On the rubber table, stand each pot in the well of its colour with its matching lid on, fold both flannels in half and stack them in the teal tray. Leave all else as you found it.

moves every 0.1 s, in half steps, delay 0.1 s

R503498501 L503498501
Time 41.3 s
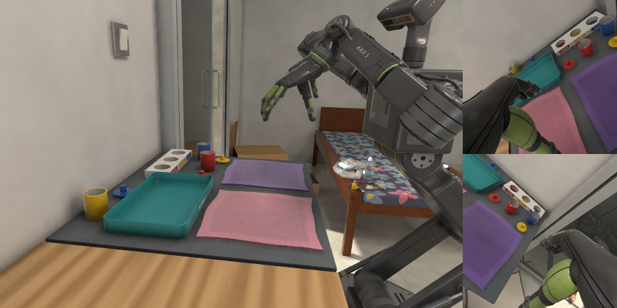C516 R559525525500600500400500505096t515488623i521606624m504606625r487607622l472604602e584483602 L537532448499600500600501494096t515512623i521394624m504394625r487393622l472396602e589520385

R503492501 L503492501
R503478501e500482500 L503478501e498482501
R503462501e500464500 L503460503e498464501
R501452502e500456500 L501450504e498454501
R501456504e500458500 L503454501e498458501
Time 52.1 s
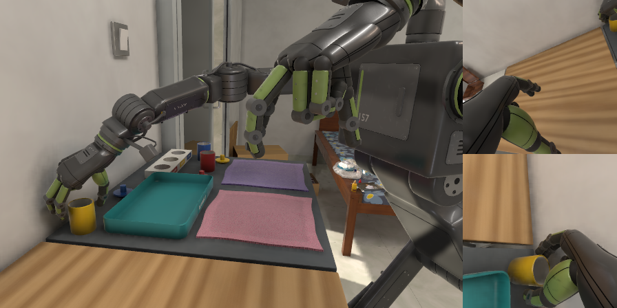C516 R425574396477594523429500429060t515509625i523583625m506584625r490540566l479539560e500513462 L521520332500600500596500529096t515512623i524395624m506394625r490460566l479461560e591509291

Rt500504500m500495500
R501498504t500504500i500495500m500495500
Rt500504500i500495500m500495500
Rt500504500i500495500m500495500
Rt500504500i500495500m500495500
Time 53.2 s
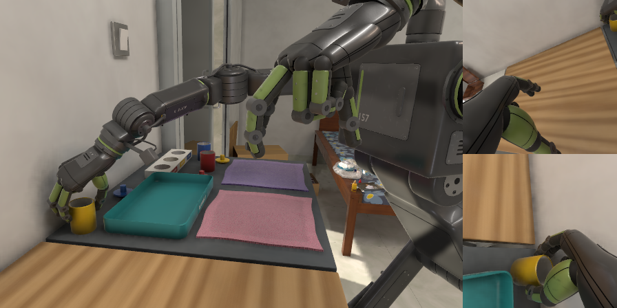C516 R425575396477594523429500429043t515516624i524575625m506574625r490540564l479539558e500514462 L521520332500600500596500529096t515512623i524395624m506394625r490460566l479461560e591509291

R512442540498506501500r500500497
R518442570498508501500r500500497l501501498
R521456592500508500500t502523495r500500497l500500498
R524474600499510498500
R525488603499510498500r500501497l500500498
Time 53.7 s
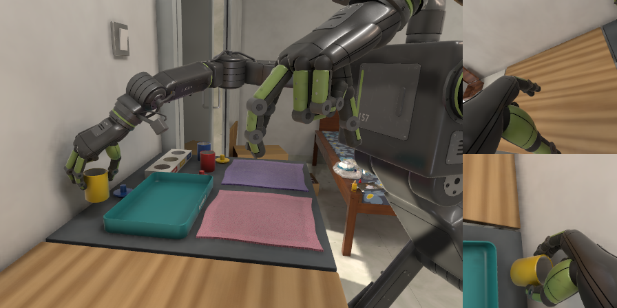C516 R429563412477594524425499433043t515516624i524574626m506574625r490540560l479540554e499506478 L521520332500600500596500529096t515512623i524395624m506394625r490460566l479461560e591509291

R527494601500510500500
R527498603502512499500
R527498603501512497500r499501499l500501499
R525500602499510498500
R525500603499510498500
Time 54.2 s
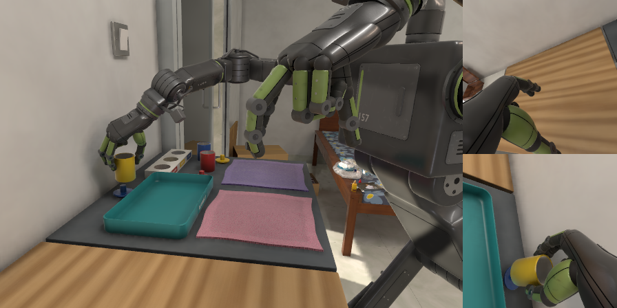C516 R435562439480594526419500441043t515516624i524574626m506574625r490541557l479540552e505503503 L521520332500600500596500529096t515512623i524395624m506394625r490460566l479461560e592509291

R525500602502510499500t503524495i498487497r500501499l500501499
R527498601502510499500
R527498601500510500500
R527500601500512500500r500502499
R525500602499512498500
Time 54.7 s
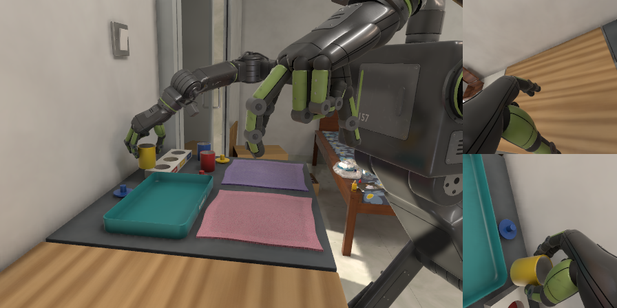C516 R441562467483594528414499449043t516516624i524574625m506573625r490542556l478541551e517504523 L521520332500600500596500529096t515512623i524395624m506394625r490460566l479461560e591509291

R524500600499510498500
R525500597500510500500
R527500596502510499500
R526502593502510499500
R523506583500510500500
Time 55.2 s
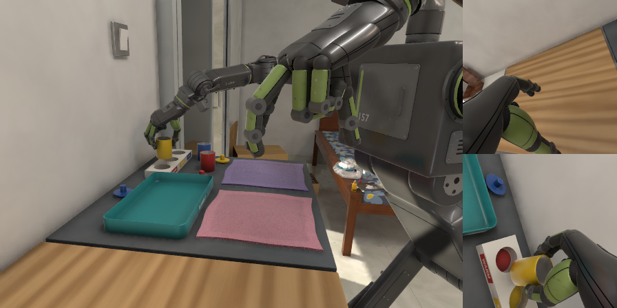C516 R447563493486594530409500458043t516516624i524574625m506573625r490543556l478541551e533507538 L521520332500600500596500529096t515512623i524395624m506394625r490460566l479461560e591509291

R517510562
R511508538502504499500
R504504518
R501500504
hold
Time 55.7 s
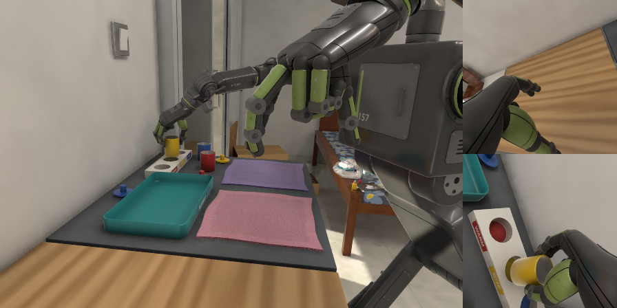C516 R450565506488594531407500462043t516516624i524574625m506573625r490543556l478541551e541508543 L520520332500600500596500529096t515512623i524395624m506394625r490460566l479461560e591509291

hold
hold
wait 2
R503496497
Rt501524495
hold
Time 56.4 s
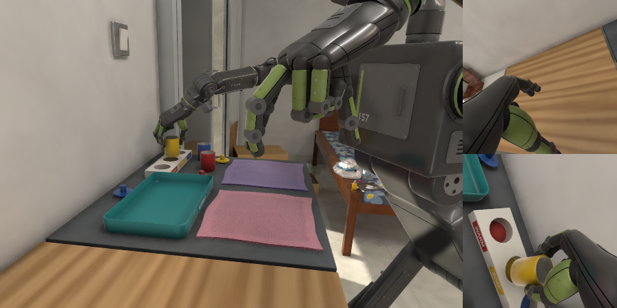C516 R450565505488594531407501462043t516516624i524574625m506573625r490543556l478541551e541508543 L520520332500600500596500529096t515512623i524395624m506394625r490460566l479461560e591509291

hold
R497500499496500499500
R496502499492500501500
R497508499494500500500
R500514500496500499500
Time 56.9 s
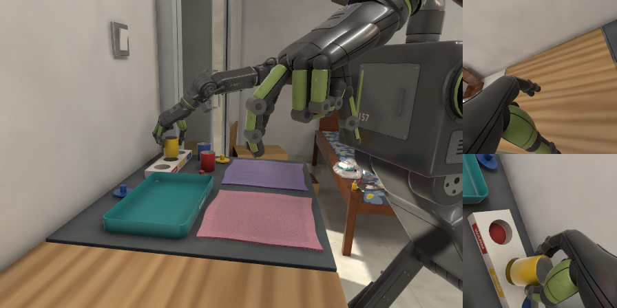C516 R449566505488595528407499462043t515516624i524574625m506573625r490543556l478541551e541508543 L520520332500600500596500529096t515512623i524395624m506394625r490460566l479461560e591509291

R500522500
R500526500
R501528497
R504524499
R504514499
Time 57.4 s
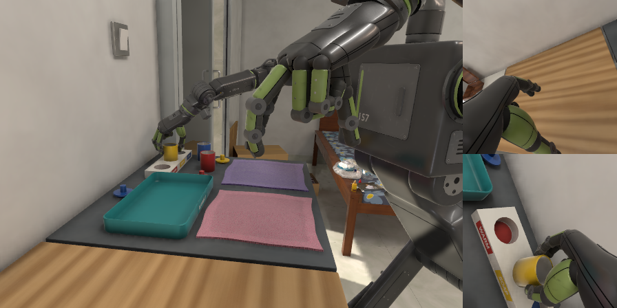C516 R449572505488596526407499462043t515516624i524574625m506573625r490543556l478541551e540509543 L520520332500600500596500529096t515512623i524395624m506394625r490460566l479461560e591509291

hold
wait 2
R502498499t501518497i499490498m500491497
R502496499t500506499i500497499m500497499
R503492501t500499500i500501500m500501500
R503488501t500497500i500503500m500503500
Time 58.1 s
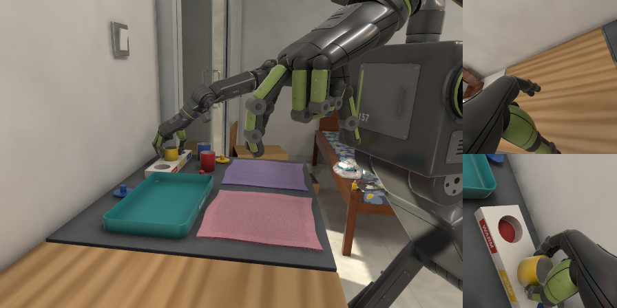C516 R449574505488596526407499462044t515515624i524574625m506574625r490543556l478541551e540510543 L520520332500600500596500529096t515512623i524395624m506394625r490460566l479461560e591509291

R502480499t500496500i500505500m500505500
R502472499t500487500i500516500m500517500r500498504l500500503
R508462506498504501500t500490500i500513500m500514500r500499503l500499503
R517456513494508500500t500494500m500509500r500498507l501498506
R534458526489518500500r500499504
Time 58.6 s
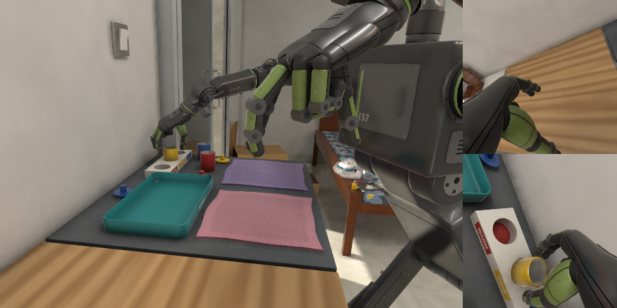C516 R449569505488596526407499463069t515504625i524588626m506588626r490542558l478541553e541509543 L520520332500600500596500529096t515512623i524395624m506394625r490460566l479461560e591509291

R549466538484526497500r500500504l500500503
R556480544482530496500r500500502l500500502
R556490546482532498500r500500502l500500502
R556496546482532498500e563514518
R556498544482530498500r500500502
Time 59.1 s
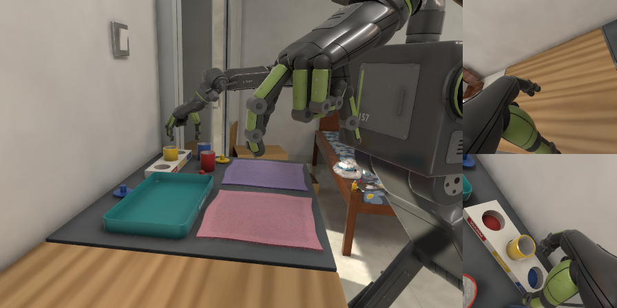C516 R461562515495599514401497486071t515504624i524590625m506590625r490541564l478540558e555510549 L521519332500600500596500529096t515512623i524395624m506394625r490460566l479461560e591509291

R552502541483528495500r500499501e560516509
R549504538486526496500r500499501e553516507
R537510527489520498500r500499501
R526514519493514498500
R511508509
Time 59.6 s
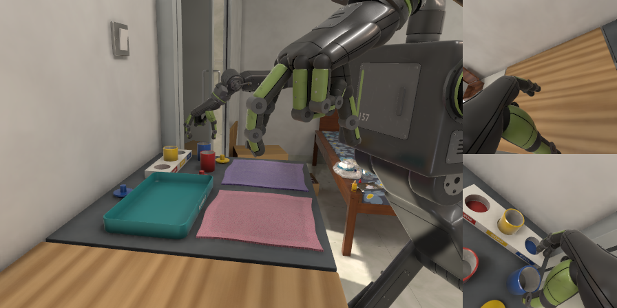C516 R474563526499600500401499511071t515504624i524590625m506590625r490540566l478540559e571514552 L521519333500600500596501529096t515512623i524395624m506394625r490460566l479461560e591509291

hold
R499498498500500500500
hold
R502500499
R502510499
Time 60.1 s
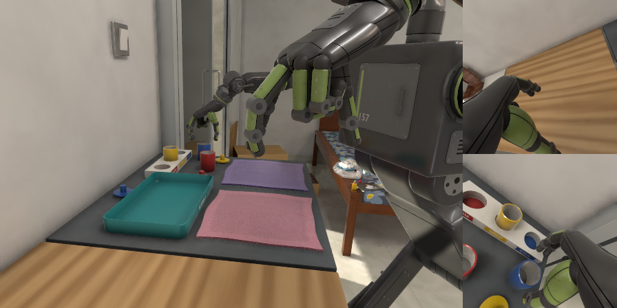C516 R475565527499600499401500514071t515504624i524590625m506590625r490540566l478540559e572514552 L521519332500600500596500529096t515512623i524395624m506394625r490460566l479461560e591509291

R499524498t500504500i500497500m500497500
R499534498t501506500r500500499
R499538498t500504500i500495500m500496500r499500500
R500530500502500499500t500504500i500495500m500495500
R502522499t500504500i500495500m500495500
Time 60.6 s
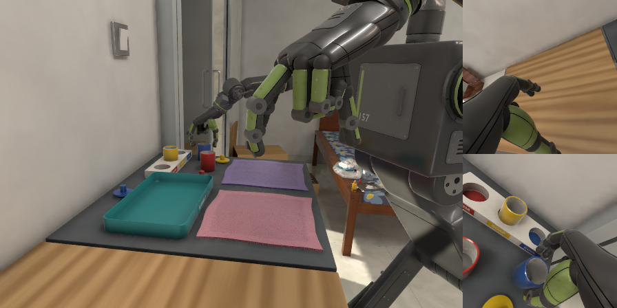C516 R475572527500600499401500513064t515508624i524587625m506587625r490540566l478540559e571513552 L521519332500600500596501529096t515512623i524395624m506394625r490460566l479461560e591509291

R502510499t500504500i500495500m500495500
Rt500504500i500495500m500495500r501500500
Rt500504500i500495500m500495500
Rt500504500i500495500m500495500
Rt500504500i500495500m500495500
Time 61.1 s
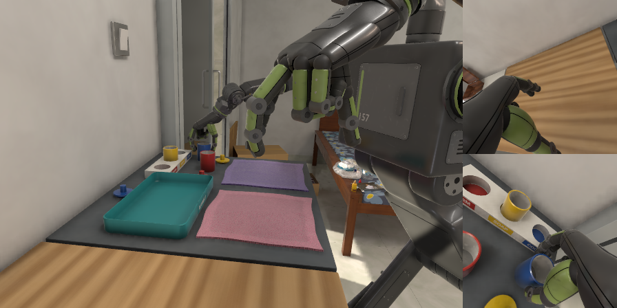C516 R475575527500600500401500513051t515513624i524579625m506579626r490540566l478540559e570513552 L521519332500600500596500529096t515512623i524395624m506394625r490460566l479461560e591509291

Rt500504500i500495500m500495500
Rt500499500i500498500m500499500
R502494499t501509499i499497500m500496499r500500499
R499476498t501518497i499493499m500493498r500500497l501500498
R489454500t502525495i499490498m500489497
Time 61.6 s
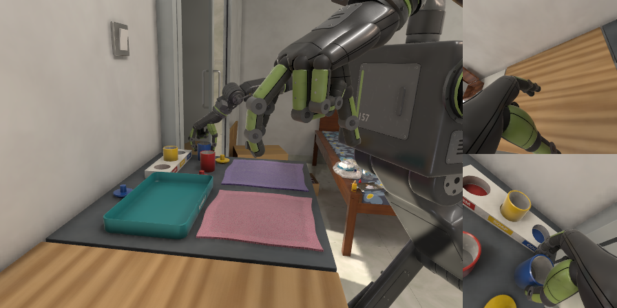C516 R475574527500600500401500513045t515515624i524575626m506575626r490540566l478540559e570513552 L521519332500600500596500529096t515512623i524395624m506394625r490460566l479461560e591509291

R462442500m500489496r500500497l501500497
R432442500t501524495i499487497m500487496r500500497
R413464499l500500498
R411490499r500500497l500500498 L499500498
R432506500t502524495r500500497l500500498
